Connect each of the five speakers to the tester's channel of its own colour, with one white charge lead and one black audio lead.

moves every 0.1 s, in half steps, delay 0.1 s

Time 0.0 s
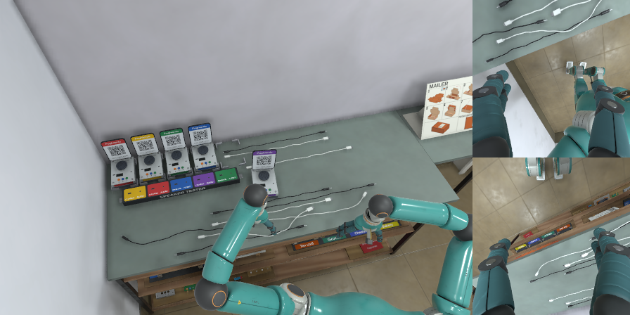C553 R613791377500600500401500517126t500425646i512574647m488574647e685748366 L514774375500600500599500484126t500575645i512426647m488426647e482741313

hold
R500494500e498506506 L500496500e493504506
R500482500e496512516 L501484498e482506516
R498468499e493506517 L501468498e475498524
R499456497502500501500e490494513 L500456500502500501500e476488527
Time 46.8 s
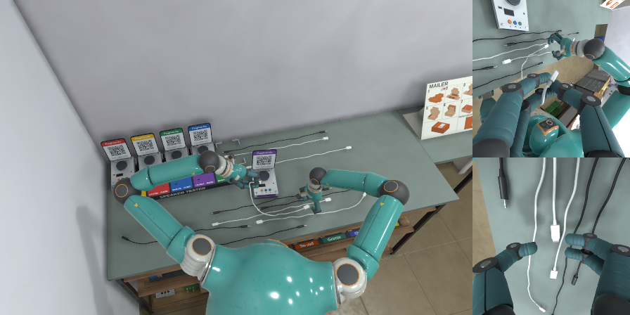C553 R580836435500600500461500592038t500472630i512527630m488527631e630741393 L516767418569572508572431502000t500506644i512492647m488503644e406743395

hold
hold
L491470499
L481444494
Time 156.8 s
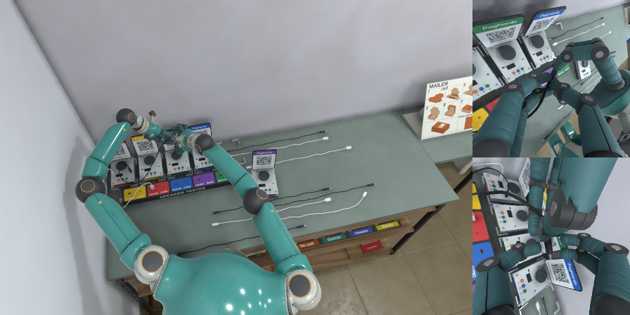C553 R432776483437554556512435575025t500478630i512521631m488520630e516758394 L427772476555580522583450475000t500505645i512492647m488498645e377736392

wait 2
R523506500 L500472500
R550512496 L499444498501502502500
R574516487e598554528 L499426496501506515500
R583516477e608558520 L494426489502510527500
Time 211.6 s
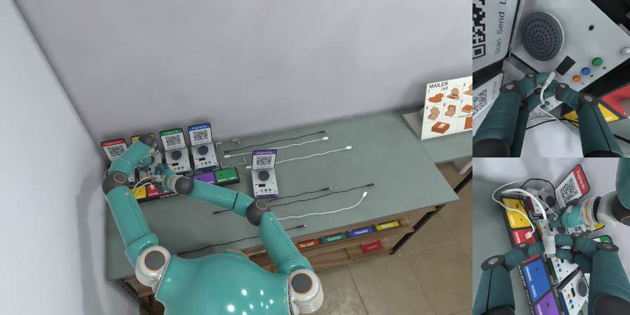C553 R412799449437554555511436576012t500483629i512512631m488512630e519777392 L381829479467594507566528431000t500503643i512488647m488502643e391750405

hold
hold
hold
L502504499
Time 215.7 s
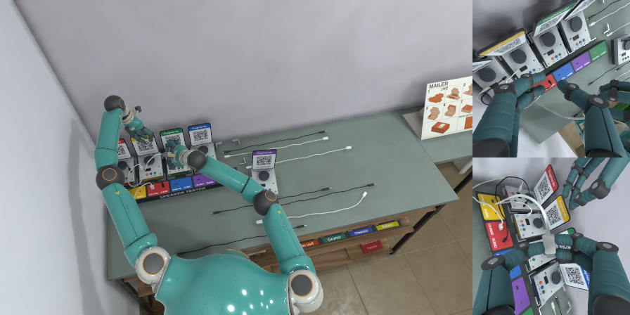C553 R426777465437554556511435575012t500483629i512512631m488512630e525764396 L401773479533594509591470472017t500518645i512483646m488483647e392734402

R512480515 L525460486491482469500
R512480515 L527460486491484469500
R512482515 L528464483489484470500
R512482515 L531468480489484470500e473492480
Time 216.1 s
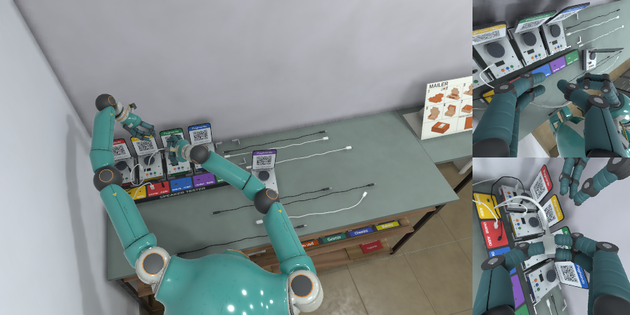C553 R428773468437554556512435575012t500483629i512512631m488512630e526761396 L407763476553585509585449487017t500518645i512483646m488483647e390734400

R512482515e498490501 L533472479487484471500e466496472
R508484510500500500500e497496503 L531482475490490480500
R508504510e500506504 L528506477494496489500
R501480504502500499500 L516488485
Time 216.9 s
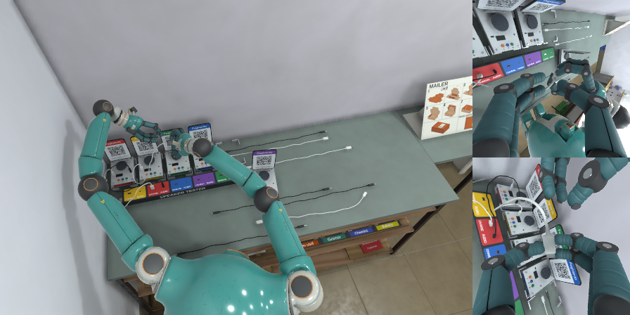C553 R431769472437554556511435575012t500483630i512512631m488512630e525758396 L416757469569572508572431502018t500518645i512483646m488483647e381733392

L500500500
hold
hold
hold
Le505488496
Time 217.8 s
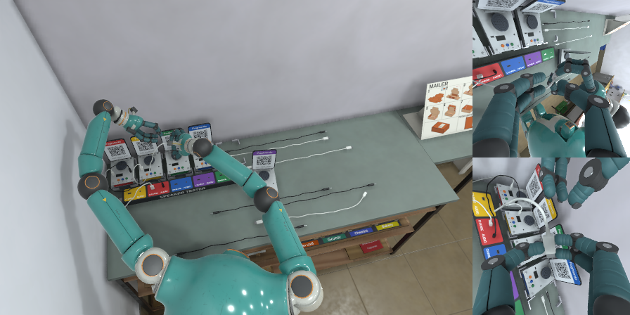C553 R431769472437554556511435576012t500483630i512512631m488512630e525758396 L416757469569572508572431502018t500518645i512483646m488483647e382730392

Le509476496
Le509480496
hold
Le510484498
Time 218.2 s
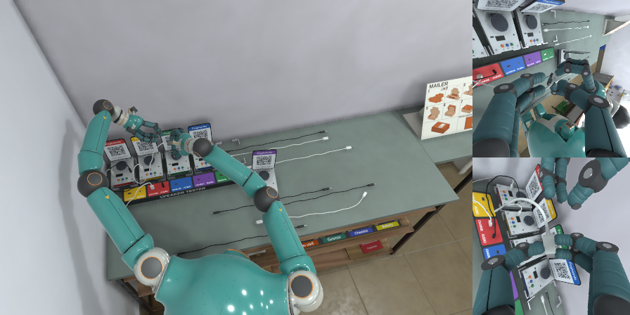C553 R431769472437554556511435575012t500483630i512512631m488512630e525758396 L417757469569572508572431502018t500518645i512483646m488483647e384725391

Le515476501
L500496500
hold
hold
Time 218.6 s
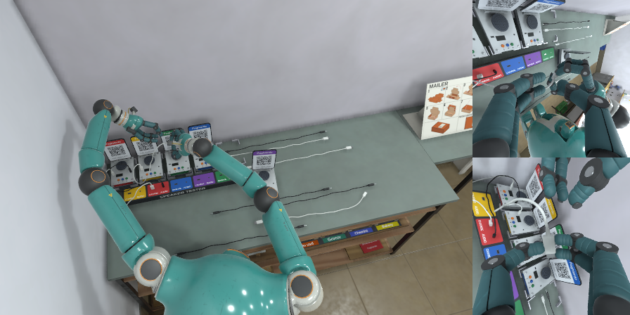C553 R431769472437554556511435575012t500483630i512512631m488512630e525758396 L417757469569572508572431502018t500518645i512483646m488483647e386722391

L511520502505496502500
L523534504511492502500
L524526502
L521514499e487510494
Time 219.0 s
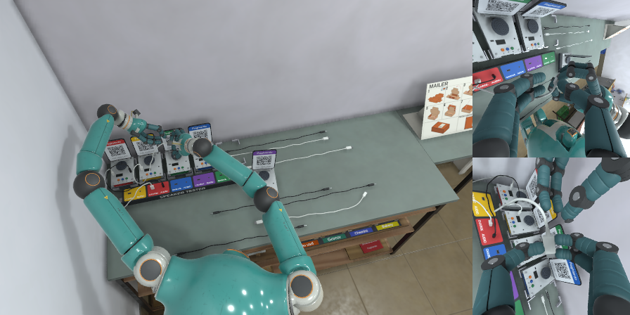C553 R431769472437554556511435575012t500483630i512512631m488512630e525758396 L420761470568572514573431501018t500518645i512483646m488483647e383722388

L518510491e483512489
L514508480e474512478
L514506475
L515506482
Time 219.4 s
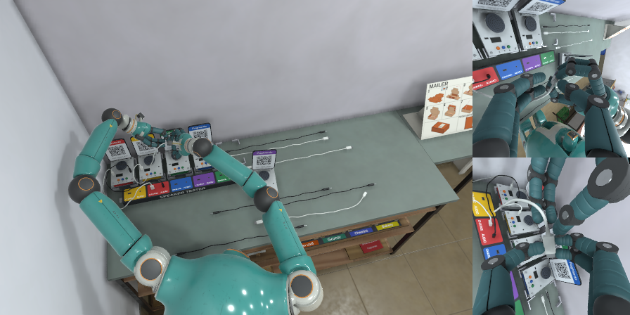C553 R431769472437554556511435576012t500483630i512511631m488512630e525758396 L423763467568572514573431501018t500518645i512483646m488483647e379724385

L517506494
L517510500
L516510503
L512506504
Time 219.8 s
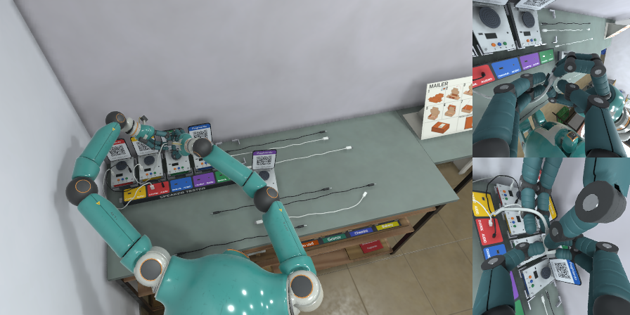C553 R431769472437554556511435575012t500483630i512511631m488512630e525758396 L427765466568572514573431501018t500518645i512483646m488483647e377724384

hold
L501502502502500499500
Lt500496500i500504500m500505500
L500500500t500495500
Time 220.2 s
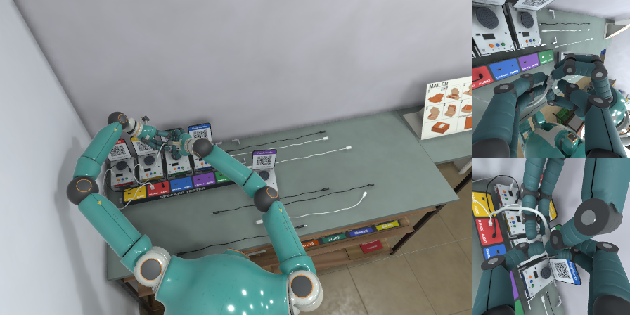C553 R431769472437554556511435575012t500483630i512511631m488512630e525758396 L428766466568572514573431501018t500518645i512483646m488483647e378724384

Li500504500m500506500
Lt500495500i500505500m500506500
Lt500495500m500506500
Lt500495500i500505500m500506499
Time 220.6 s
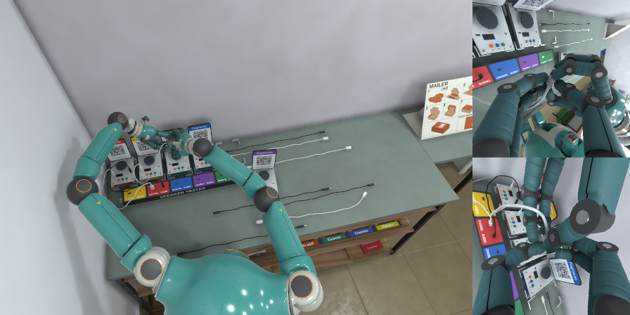C553 R431769472437554556511435575012t500483630i512511631m488512630e525758396 L428766466568572515573431500006t500512645i512488646m488489647e378724384

Lt500495500i500505500m500501499
Lt500495498i500504499m500506498
Lt500483491i500513494m500514494
Lt500473483i500522488m500523489
Lt500471481i500525487m500522488
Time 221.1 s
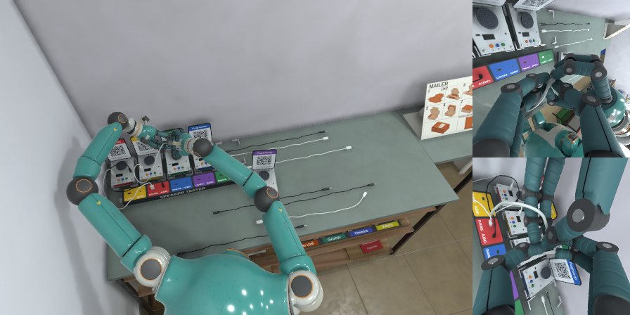C553 R431769472437554556511435575012t500483630i512511631m488512630e525758396 L428766466568572515573431500000t500509645i512490647m488495645e377724384

Lt500475484i500523488m500515491
Lt500481489i500518491m500509495
Lt500486493i500514494m500504498
Lt500488494i500512495m500502499
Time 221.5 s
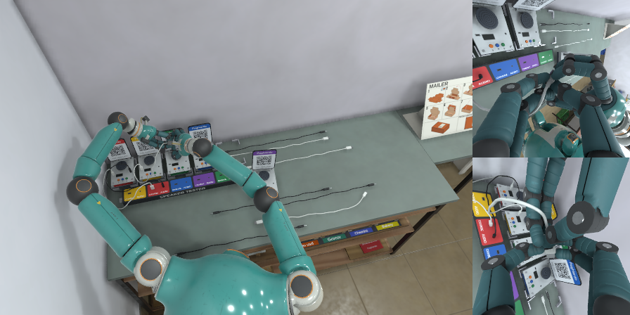C553 R431769472437554556511435575012t500483630i512511631m488512630e525758396 L428766466568572515573431500000t500506644i512490647m488502643e378724384

Rt500504498i500497498m500497498
Rt500501499i500499499m500499499
Rt500499500i500501500m500501500
Rt500498500i500502500m500502500
Rt500497500i500504500m500504500
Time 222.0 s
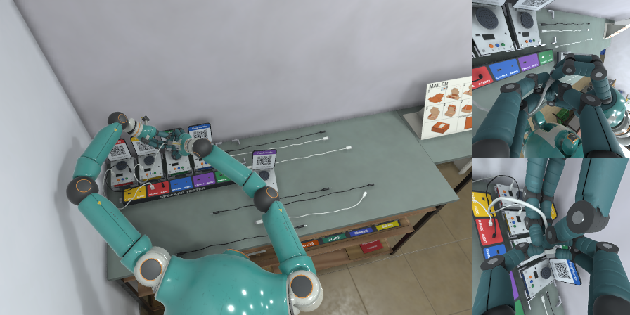C553 R431769472437554556511435575013t500482630i512512631m488512630e525758396 L428766466568572515573431500000t500507644i512490647m488500644e378724384

Rt500496500i500505500m500505500
Rt500495500i500508500m500506500
Rt500498499m500505500
Ri500504499
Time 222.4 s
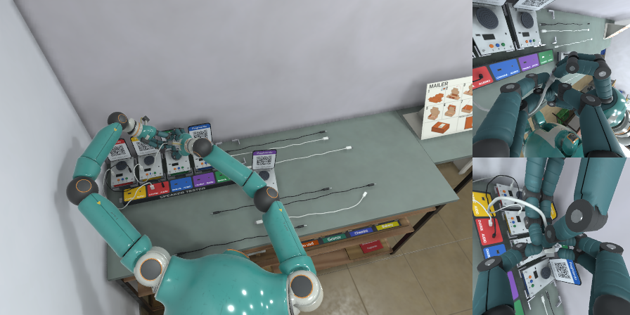C553 R431769472437554556511435575022t500478630i512517631m488517630e525758396 L428766466568572515573431500000t500507644i512490647m488500644e377724384

Rt500501500
hold
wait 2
B500498501
B501495506
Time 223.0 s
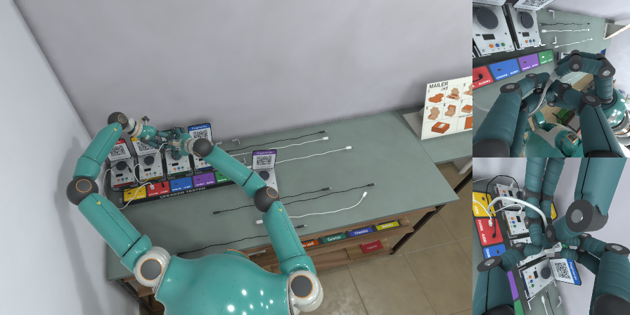C553 R431769472437554556511435576025t500478630i512521630m488520630e525758396 L428766466568572515573431500000t500507644i512490647m488500644e377724384

B503490512
B504484518
B505478524
B507474529
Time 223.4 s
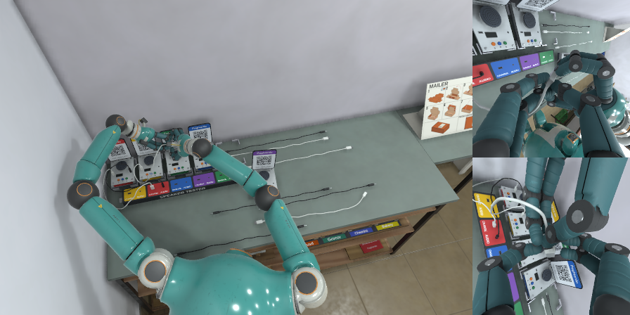C553 R430769470435554553508435576025t500478630i512521630m488520630e527758398 L427766464567572517572431504000t500507644i512490647m488500644e379724381

B508471533
B508468535
B509466538
B509465540
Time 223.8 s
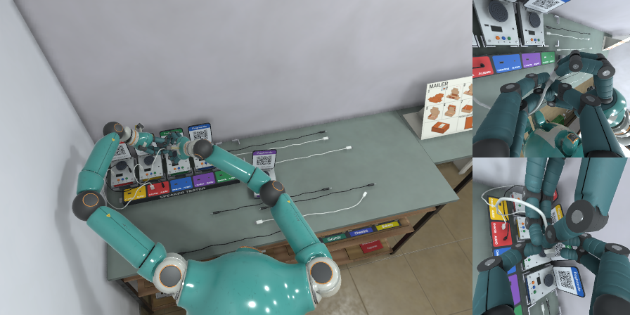C553 R427769465430554546500435576025t500478630i512521630m488520630e531758403 L425766458565572524572431511000t500507644i512490647m488500644e386724371

B509465540
B509466538
B509467537
B508470534
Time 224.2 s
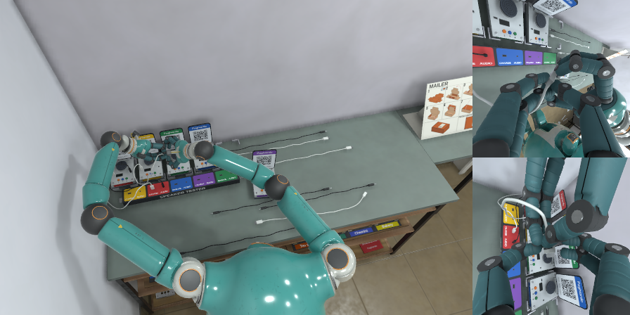C553 R425769458425554537491435576025t500478630i512521630m488520630e536758409 L424766452562572532570431520000t500507644i512490647m488500644e396724360

B507473531
B506477526
B505482521
B504487515
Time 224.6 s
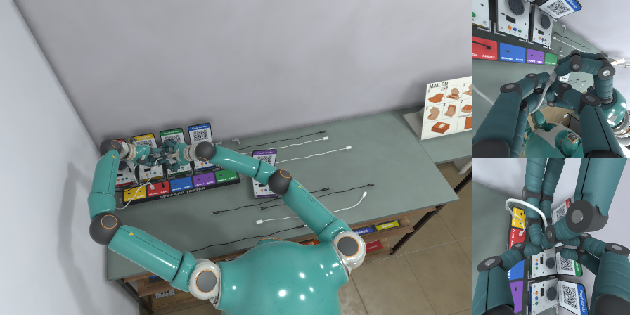C553 R424769453422554530484435575025t500478630i512521630m488520630e539758415 L424766447559572537568431526000t500507644i512490647m488500644e404724353

B502492508
hold
hold
hold
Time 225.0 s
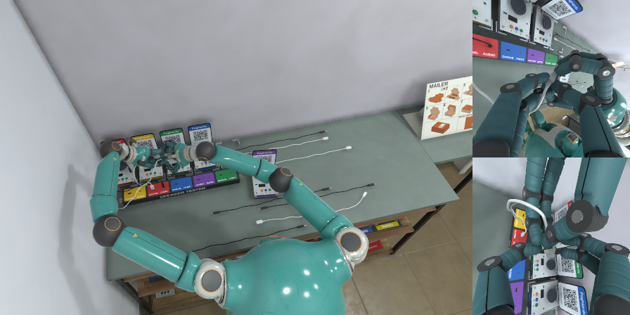C553 R424769452421554529483435574025t500478630i512521630m488520630e540758417 L424766446558572539567431527000t500507644i512490647m488500644e407724351

hold
hold
hold
hold
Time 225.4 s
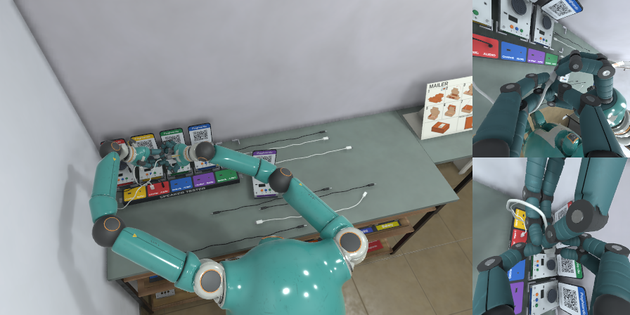C553 R424769452421554529483435574025t500478630i512521630m488520630e539758417 L424766446558572539567431527000t500507644i512490647m488500644e407724351

R516506506 L476512500
R534510513 L454524499502502504500
R552516517 L448530501504508516500
R564514515 L452526501505514526500
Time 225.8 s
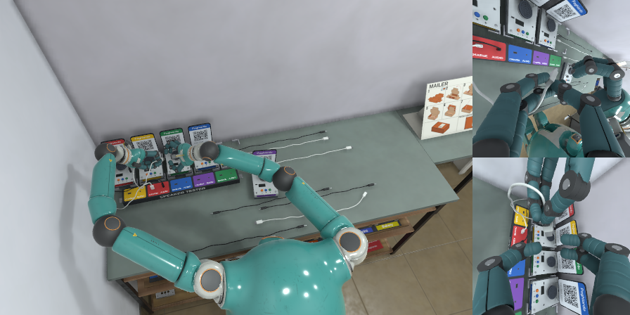C553 R429770454421554529483435574025t500478630i512521630m488520630e543760420 L417769445556573539570433526000t500507644i512490647m488500644e406726352

R570514511 L454526499507518530500
R570514507 L456526499507520532500
R570514503 L456528499505520532500
R568512501e566532521 L456530499505520530500
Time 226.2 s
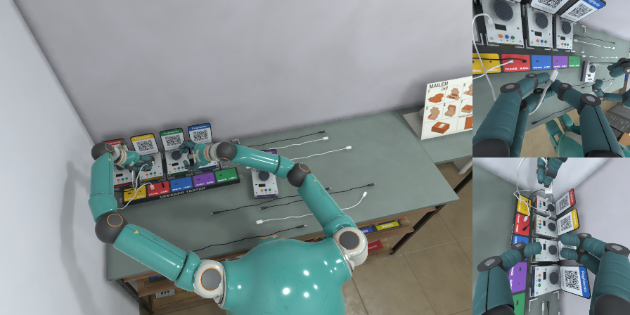C553 R444774456421554529483435574025t500478630i512521630m488520630e558766428 L407775445543583536586450512000t500507644i512490647m488500644e407727354

R568512499 L456530499503520530500
R570512499 L456530501501520530500e510496514
R570510497 L458532501501522530500e508498514
R570510495 L460532501501522530500
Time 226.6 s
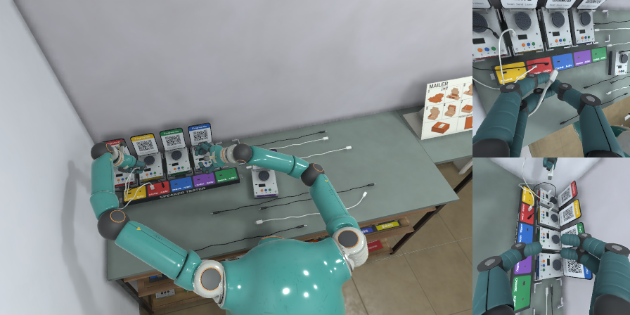C553 R460776456421554529483435574025t500478630i512521630m488520630e573772432 L397782445529590532595471496000t500507644i512490647m488500644e408727357

R570512495498500500500 L460536499499522530500
R570512495 L460536499497522530500
R568510493 L462536501497522530500
R568508491 L462538501495524530500
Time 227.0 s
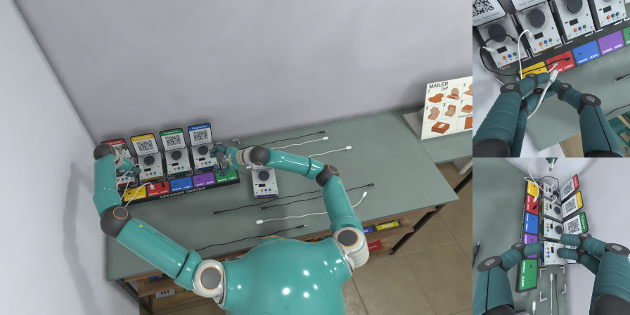C553 R475779454421554529483436575025t500478630i512521630m488520630e588776433 L388791445513595528598493480000t500507644i512490647m488500644e409729360

R568510491 L464540501493524528500e500520514
R570510491 L466542499493524528500e500516514
R570508491 L468544499493524528500e500514514
R568506489 L472542501492524526500e504512516
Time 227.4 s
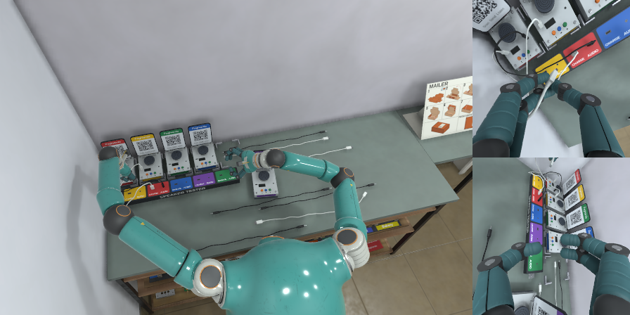C553 R491781452421554529483435574025t500478630i512521630m488520630e603779432 L379800445497597523592512462000t500507644i512490647m488500644e409732363

R568512489 L474550499489522526500e506514518
R568506489 L478546502490522526500
R570510487 L482552502488524526500e502526514
R568508489 L486552502488522524500e502526514
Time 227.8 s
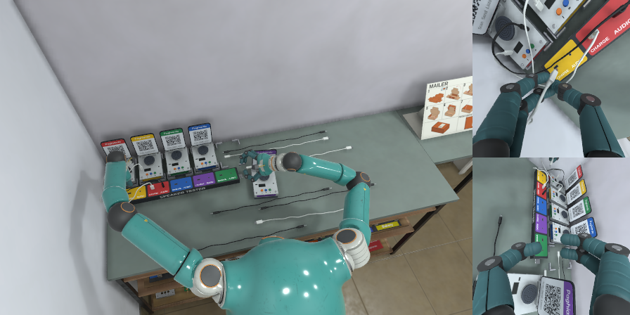C553 R506782450421554529483435574025t500478630i512521630m488520630e619780428 L374810445481597517579525445000t500507644i512490647m488500644e410735367

R554506491 L490550500492514518500e504518516
R538506493 L496544500496508510500
R518502496 L498526500
R504500498
